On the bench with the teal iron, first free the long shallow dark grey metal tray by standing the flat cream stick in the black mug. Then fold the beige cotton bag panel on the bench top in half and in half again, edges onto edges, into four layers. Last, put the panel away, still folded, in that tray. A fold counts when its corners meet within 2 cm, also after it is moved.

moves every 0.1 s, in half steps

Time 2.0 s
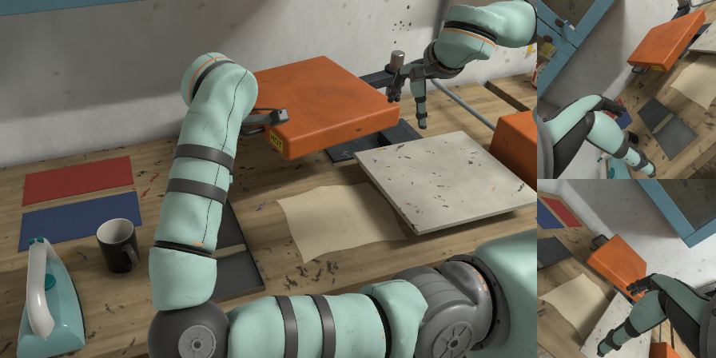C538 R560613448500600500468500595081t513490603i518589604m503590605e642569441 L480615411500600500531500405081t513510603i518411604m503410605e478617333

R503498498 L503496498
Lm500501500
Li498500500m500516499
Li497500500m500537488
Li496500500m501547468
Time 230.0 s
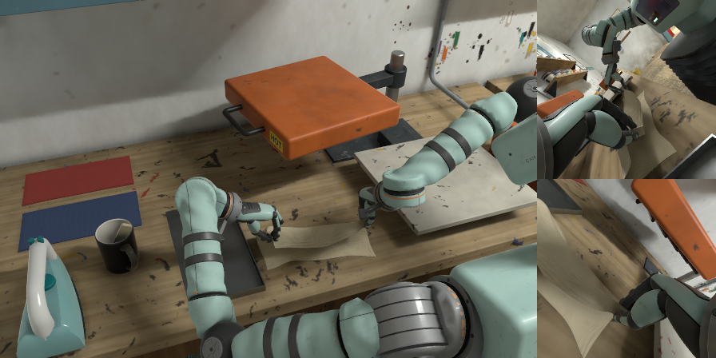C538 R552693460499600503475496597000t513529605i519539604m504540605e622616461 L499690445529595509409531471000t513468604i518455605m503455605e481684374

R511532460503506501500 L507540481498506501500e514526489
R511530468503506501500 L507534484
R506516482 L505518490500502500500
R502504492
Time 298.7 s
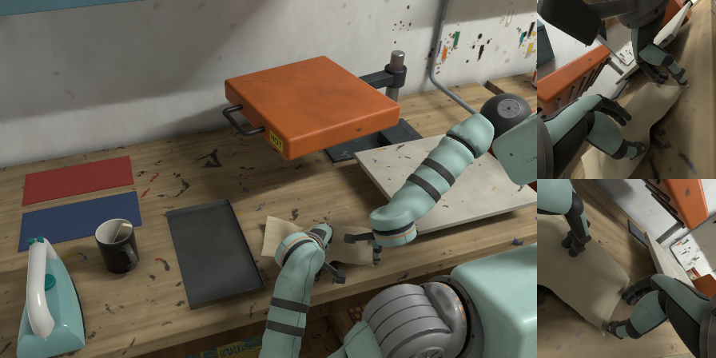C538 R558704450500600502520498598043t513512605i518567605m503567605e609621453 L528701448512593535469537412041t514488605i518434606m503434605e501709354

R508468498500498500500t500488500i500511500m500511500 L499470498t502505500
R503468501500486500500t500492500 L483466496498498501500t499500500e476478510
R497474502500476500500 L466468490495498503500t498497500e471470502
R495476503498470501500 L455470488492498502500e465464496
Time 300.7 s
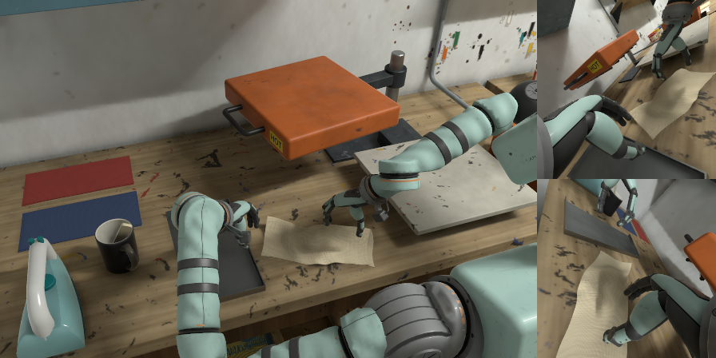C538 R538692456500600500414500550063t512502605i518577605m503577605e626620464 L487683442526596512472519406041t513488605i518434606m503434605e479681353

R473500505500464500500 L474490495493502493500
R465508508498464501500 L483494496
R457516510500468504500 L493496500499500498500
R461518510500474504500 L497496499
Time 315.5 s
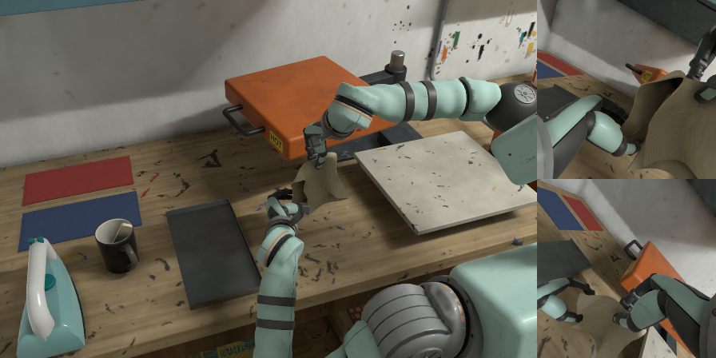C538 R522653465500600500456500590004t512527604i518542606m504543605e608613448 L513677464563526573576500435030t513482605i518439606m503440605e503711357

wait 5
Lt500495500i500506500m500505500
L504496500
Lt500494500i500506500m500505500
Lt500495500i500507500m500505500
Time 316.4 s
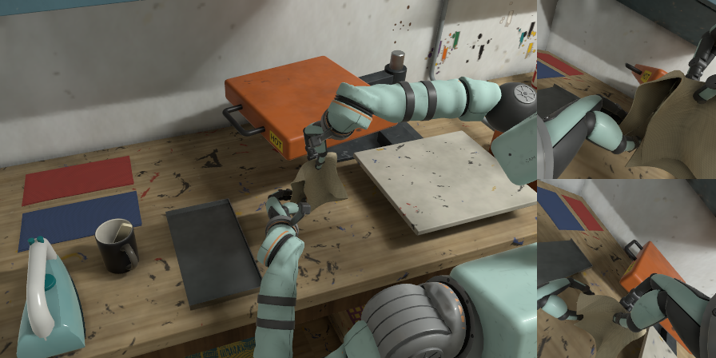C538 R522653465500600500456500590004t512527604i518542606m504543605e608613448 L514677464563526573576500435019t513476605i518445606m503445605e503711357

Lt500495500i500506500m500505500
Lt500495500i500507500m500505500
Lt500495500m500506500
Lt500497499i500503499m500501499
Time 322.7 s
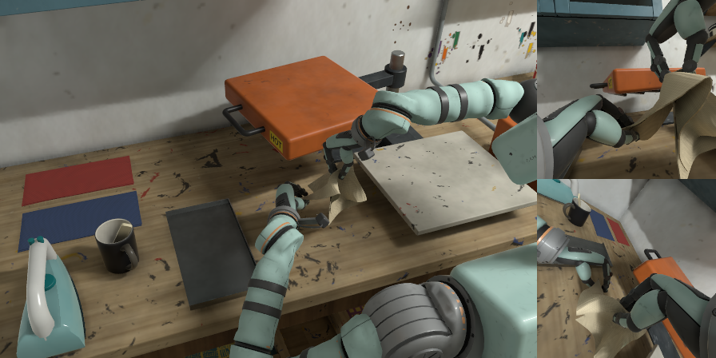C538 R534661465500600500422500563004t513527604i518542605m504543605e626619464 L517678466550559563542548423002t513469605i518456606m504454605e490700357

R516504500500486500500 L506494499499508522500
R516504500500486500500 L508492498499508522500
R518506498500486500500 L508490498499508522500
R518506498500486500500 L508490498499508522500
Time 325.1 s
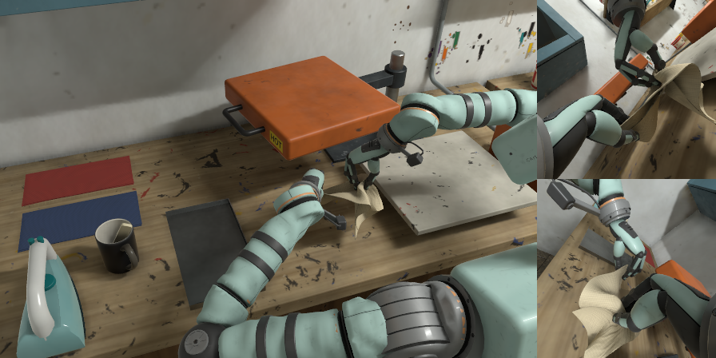C538 R547669465500600500402500521004t513526604i518543606m504543605e643629473 L524674463511587549482550415002t513469605i518456606m504454605e475672364

hold
R519502486500502500500 L517498490500502500500
R536506475500506500500 L533500482500506500500
R545508470500508500500 L543502478501508502500
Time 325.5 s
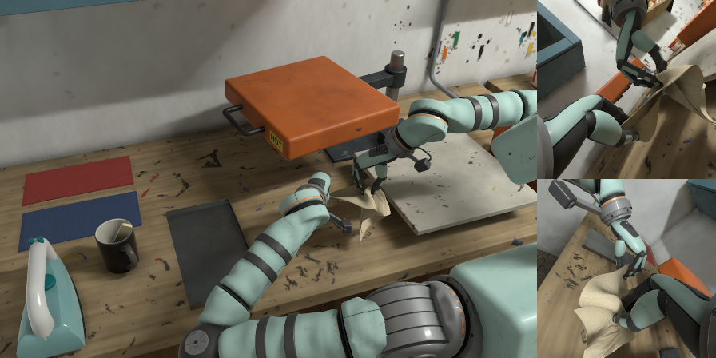C538 R551670463500600500403500523004t513526604i518543606m504543605e646629473 L527674461512587549481550416002t513469605i518456606m504454605e475673365

R544508468500508500500 L542502477501508502500
R533512473500508500500e519512505 L531506481500508500500
R518520480499508498500e508516505 L516510488499506498500
R495524491 L493516497498504501500
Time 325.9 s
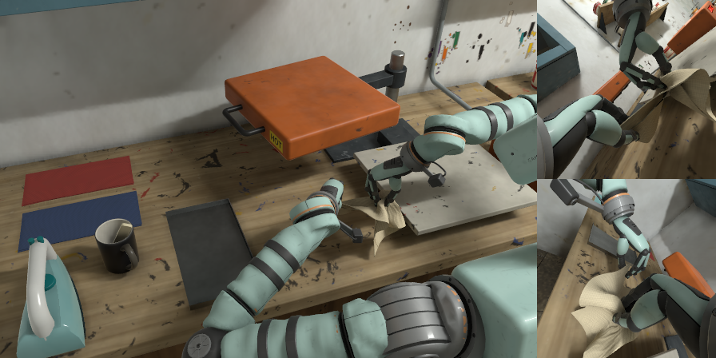C538 R557675457500600500404500530004t513526604i518543606m504543605e650631474 L533677457514587548476550417002t513469605i518456606m504454605e476675364

R476528503499504498500 L474520504
R466528506500504500500 L465520508e503508477
R464528506 L465520508
R466528506501502502500 L466520506
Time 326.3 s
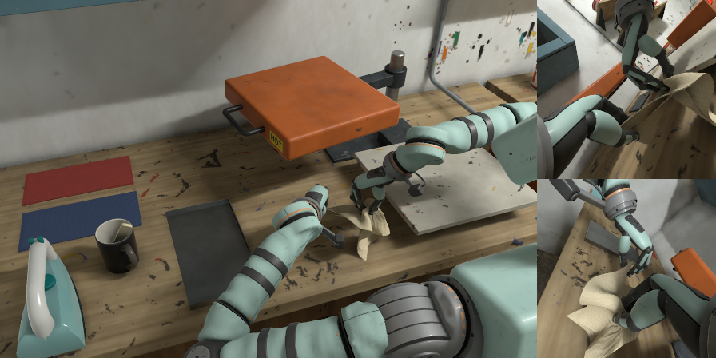C538 R549682458501600500405501532004t513526604i518543606m504543605e643634474 L525682459514587548475550417002t513469605i518456606m504454605e476676359

R469528507500504500500 L469522507
R471528506500504500500 L471522506
R471528506501504502500 L471522506
R470528504501504502500 L471522506
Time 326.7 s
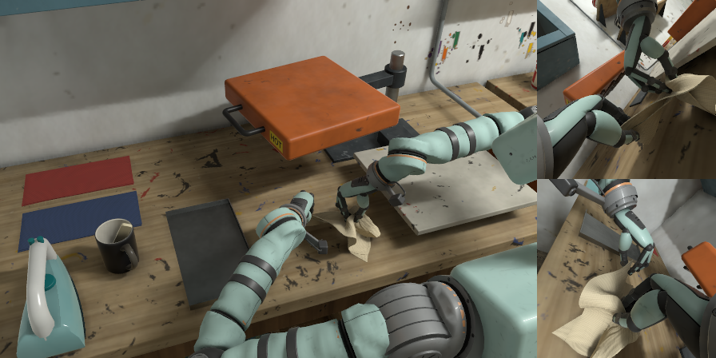C538 R542689460501600500406501535004t513526604i518543606m504543605e637639472 L518688461514587548475550417002t513469605i518456606m504454605e476676355

R470528504501504502500 L471522506
R473528505501504502500 L473522505500500500500
R477526505 L475522501
R479524504 L477522500
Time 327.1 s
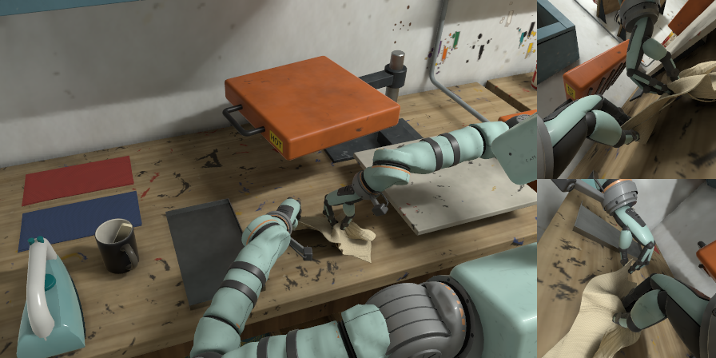C538 R536695461500600500407500537004t513526604i518543606m504543605e630643470 L512694462515587548475550417002t514469605i518456606m504454605e476675353

R479522501 L478522499
R480520503 L480520498
R482520502 L480520498
R484518500 L481520500
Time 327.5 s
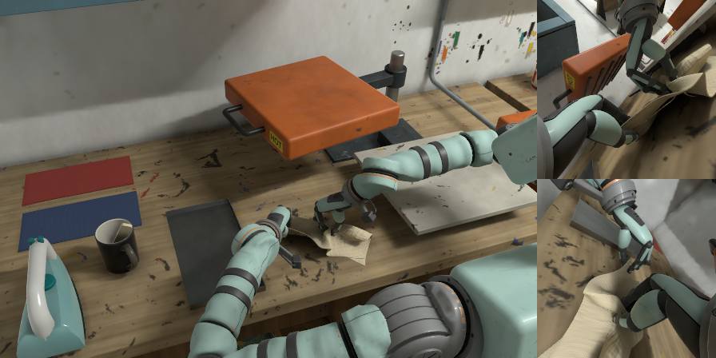C538 R531701462500600500407500537005t513526604i518543606m504543605e626647468 L506699462514587548475550417002t514469605i518455606m504454605e476675351

R486516499 L483516499
R493508500 L492508498
R500500500
hold
hold
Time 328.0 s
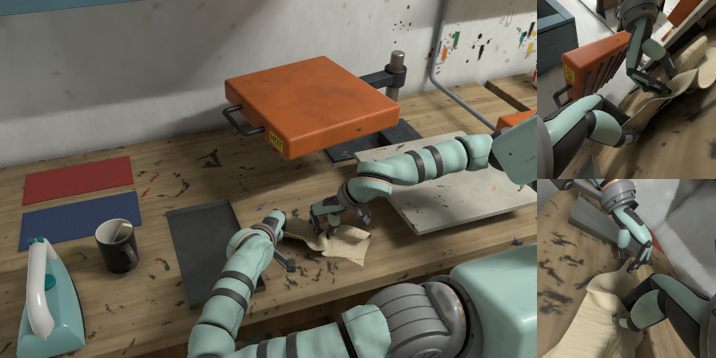C538 R529703462500600500407500537005t513526604i518543606m504543605e624648467 L504702462514587548475550417002t514469605i518455606m504454605e476674351

hold
Rt500502500
Rt500499500i500504500m500504501
Rt500493500i500513501m499514501
Rt500490500i500518501m500516500
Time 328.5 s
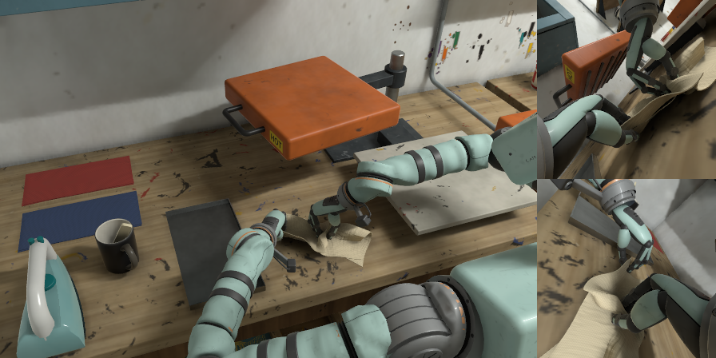C538 R529703462500600500407500537010t513524605i518546606m504548606e624648467 L504702462514587548475550417002t514469605i518455606m504454605e476674351

Rt500491500i500518500m500514500
Rt500494500i500514499m500510500
Ri500506498
hold
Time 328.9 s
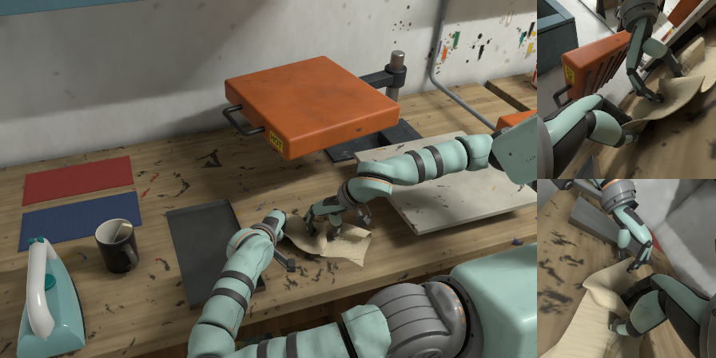C538 R529703462500600500407500537036t513516605i518564607m503563606e624648467 L504702462514587548475550417002t514469605i518455606m504454605e476674351

hold
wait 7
R502494499
hold
R503492498
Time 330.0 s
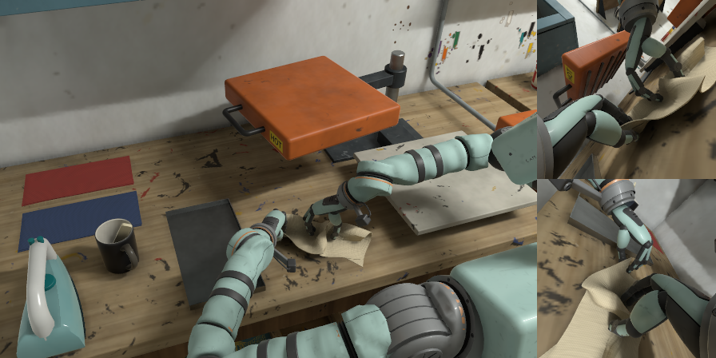C538 R529702462500600500407500537037t513515605i518563605m503564606e624648467 L504702462514587548475550417002t514469605i518455606m504454605e476674351

R503478498
R505462497
R516456492e510482505
R529454487e521480511
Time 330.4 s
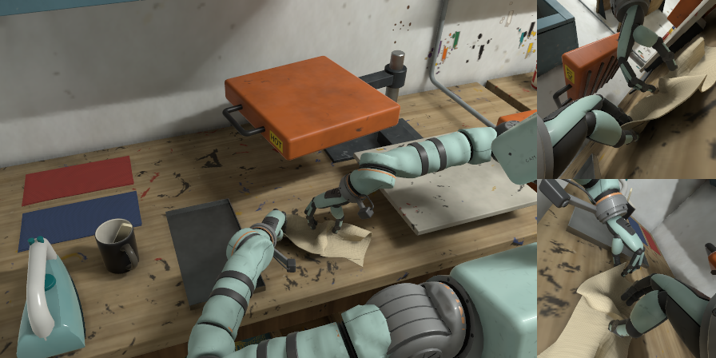C538 R530697462500600500407500537037t513515605i518563605m503564606e625645468 L504702462514587548475550417002t514469605i518455606m504454605e476674351

R542456481
R549460477
R547464478
R541470482
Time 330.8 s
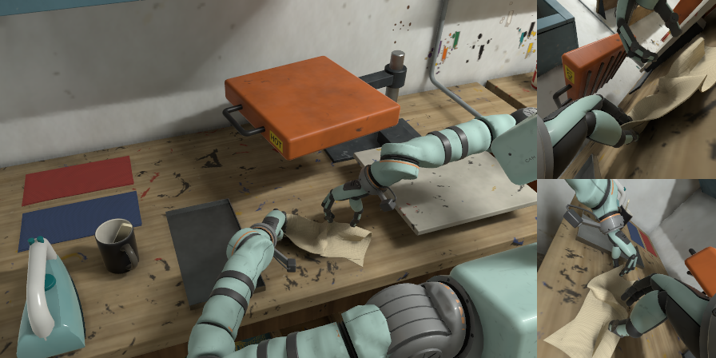C538 R540687457499600500407499537037t513515605i518563605m503564606e633638471 L504701462514587548475550417002t514469605i518455606m504454605e476674351

R524482490
hold
hold
hold
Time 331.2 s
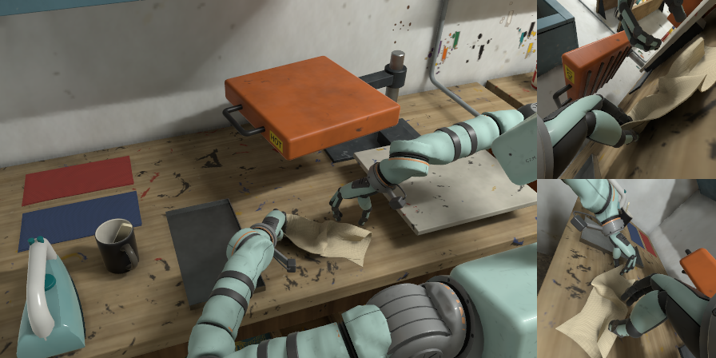C538 R542686456500600500407500537037t513515605i518563605m503564606e635637472 L504702462514587548475550417002t514469605i518455606m504454605e476674351

hold
R505504492502508503500
R505512485504516507500
R507518481505520509500
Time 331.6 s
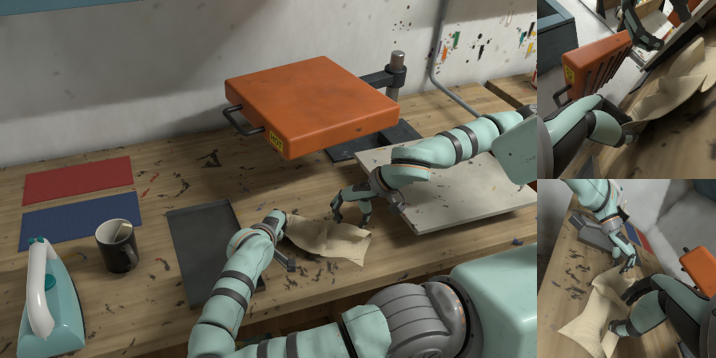C538 R543687455497600502409497542037t513515605i518563605m503564606e634637472 L504701462514587548475550417002t514469605i518455606m504454605e476674351

R507522481506522510500
R506522480507522512500
R508522479506522510500
R508522479506522510500e475500490
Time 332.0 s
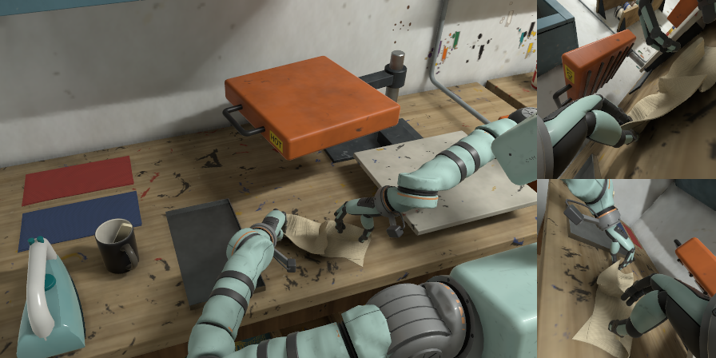C538 R543693451490599507419488557037t513515605i518563605m503564606e631639471 L504702462514587548475550417002t514469605i518455606m504454605e476674351

R506522480506520510500e470486486
R505530485504514507500e468474482
R504538491502508503500e467468480
R503532498501504502500e477476486
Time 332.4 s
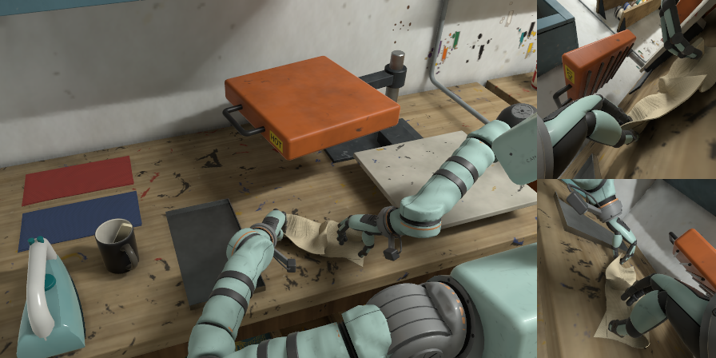C538 R544699448486598512426482565037t513515605i518563605m503564606e625634467 L504701462514587548475550417002t514469605i518455606m504454605e476674351

R503520501e485488491
R504508500
hold
hold
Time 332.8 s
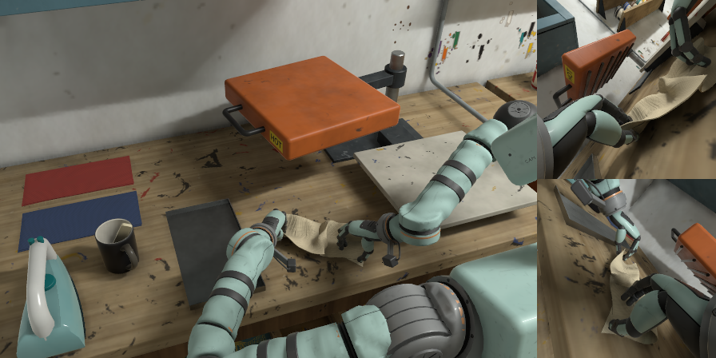C538 R544703448485598512427481565036t513516605i518563605m503564606e623632466 L504701462514587548475550417002t514469605i518455606m504454605e476674351

hold
L494498501
L487498506
L485498507
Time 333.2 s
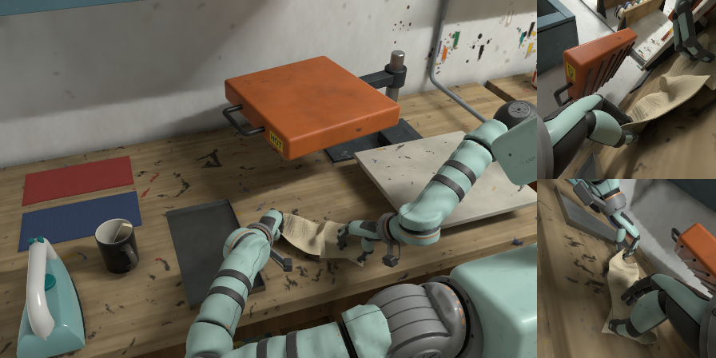C538 R544703448486598512427481565036t513516605i518563605m503564606e623632466 L502702463514587548475550417002t513470605i518455606m504454605e475673351

Rt499498500 L485498507
L485498507
L487500506
L492498502
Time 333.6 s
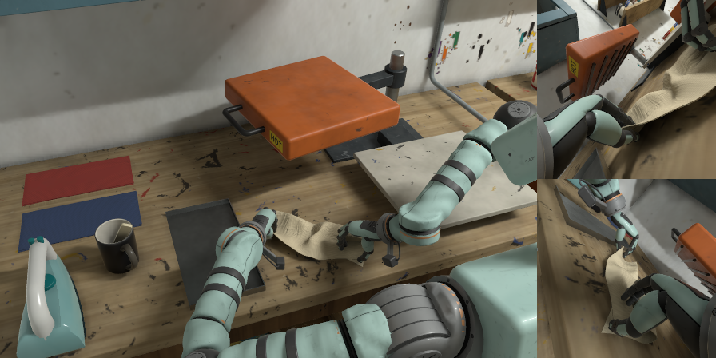C538 R544703448486598512427481565036t513516604i518563605m503564606e623632466 L499702465514587548475550417002t513470605i518455606m504454605e475672353

L500496500
Rt499498500
hold
Rt500497500
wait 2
Lt500499499i499499500m500498500
Lt500504499i499493500m500493500
L503496501t500507499i500490499m500491500
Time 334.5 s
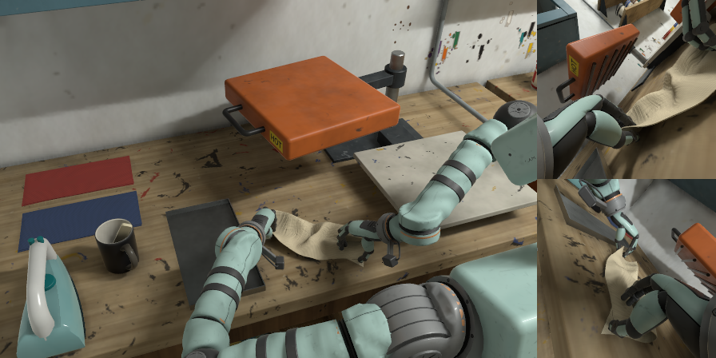C538 R544703448486598512427481565037t513515604i518563605m503564606e623632466 L499702465514587548475550417005t513470605i518454606m504452605e475672353

Li500491499m500492500
Li500494500
hold
hold
Rt500498501
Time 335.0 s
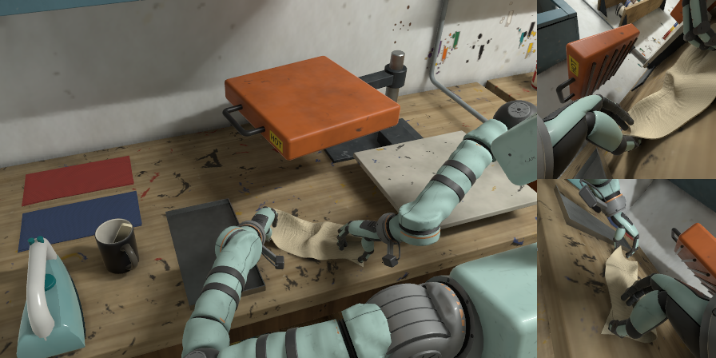C538 R544703448486598512427481565037t513515604i518563605m503564606e623632466 L499702465514587548475550417020t513477604i518445605m504444605e475672353

L504496500
L504496502
L505494504
L505494504
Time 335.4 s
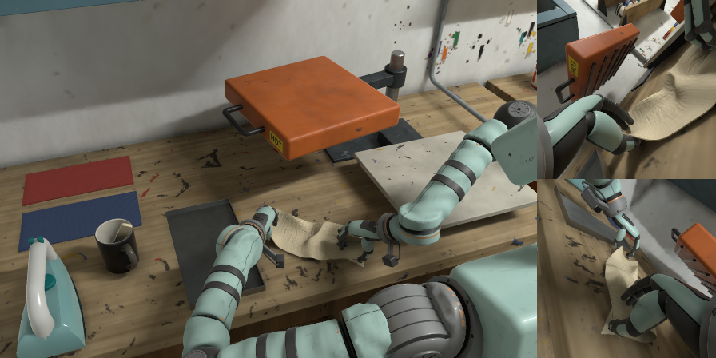C538 R544703448486598512427481565036t513515605i518563605m503564606e623632466 L499702466514587548475550417020t513477604i518444605m504444605e475672354

L504496502
L503496501
L500496496
Rt500498500 L499496491
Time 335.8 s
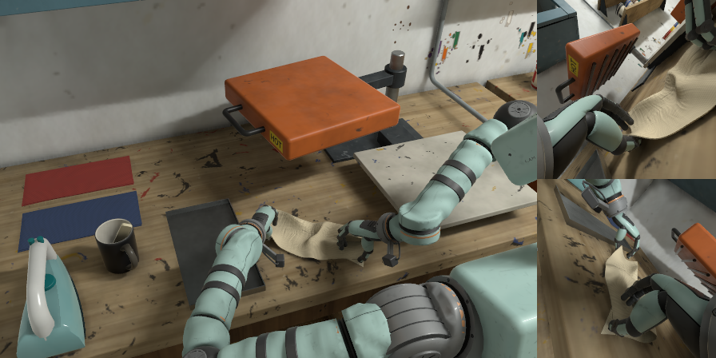C538 R544703448486598512427481565036t513515605i518563605m503564606e623632466 L499702465514587548475550417020t513477604i518444605m504444605e475672354

L500498488
L500498488
L501496490
L502498492
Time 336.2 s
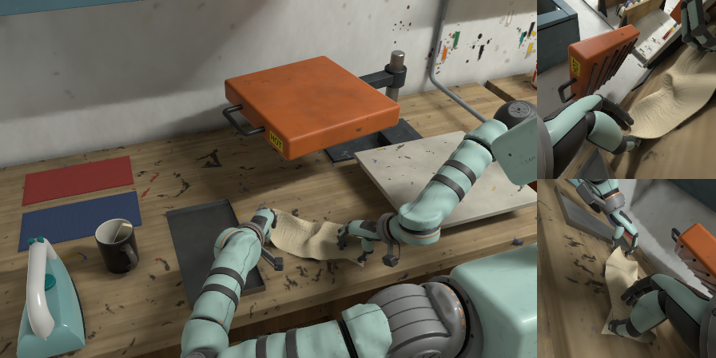C538 R544703448486598512427481565036t513515605i518563605m503564606e623632466 L498702463514587548475550417020t513477604i518444605m504444605e475671352

hold
Rt500497500
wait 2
L506496499
Rt500498500 L510496496
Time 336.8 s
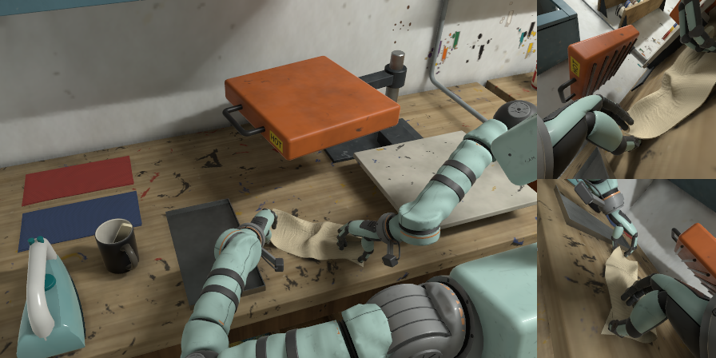C538 R544703448486598512427481565037t513515605i518563605m503564606e623632466 L498702463514587548475550417020t513477604i518444605m504444605e475671351

L511496495
L512498497
L511498498
L508496498
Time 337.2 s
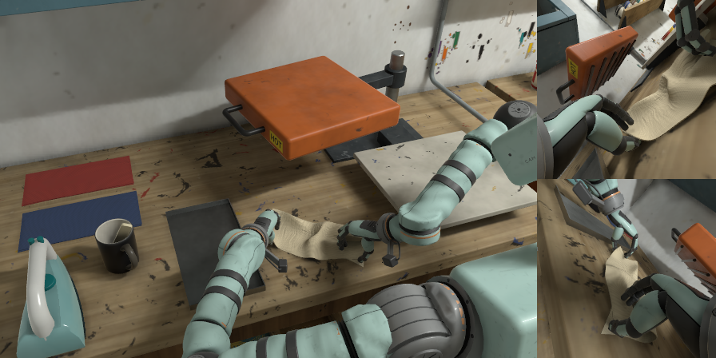C538 R544703448486598512427481565036t513515604i518563605m503564606e623632466 L500702463514587548475550417020t513477604i518444605m504444605e475672351

hold
hold
hold
Lt500495500i500505500m500504500
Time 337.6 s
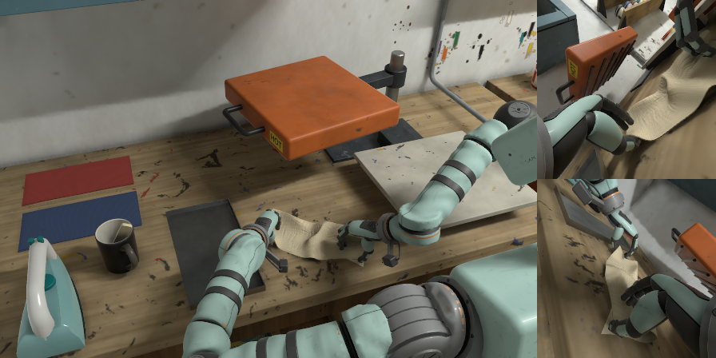C538 R544703448486598512427481565036t513515604i518563605m503564606e623632466 L500702463514587548475550417020t513477604i518445605m504444605e475672351

hold
L503498498i500506500m500504500
Lt500496500i500506500m500505500
L503496498t500496500i500506500
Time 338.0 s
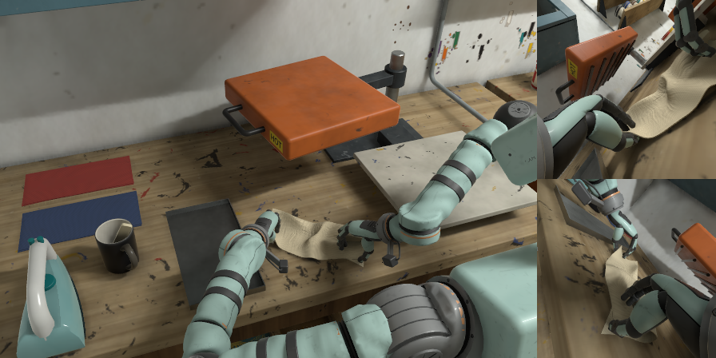C538 R544703448486598512427481565036t513515604i518563605m503564606e623632466 L501702462514587548475550417009t513472604i518451606m504449605e475672351

Li500506500m500505500
Lt500496500i500507499m500505500
Lt500496500i500507498m500505500
Lt500495500i500507498m500505500
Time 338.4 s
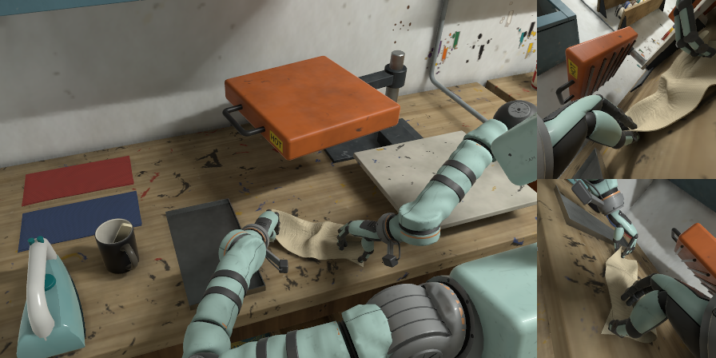C538 R544703448486598512427481565036t513515604i518563605m503564606e623632466 L501702462514587548475550417002t513470605i518456606m504455606e475672351

Lt500497499m500506499
Lt500498499i499501499m500506499
Lt500494499i499503499m500503499
Lt500489497i499505498m500502498
Lt501484495i499507497m500503497
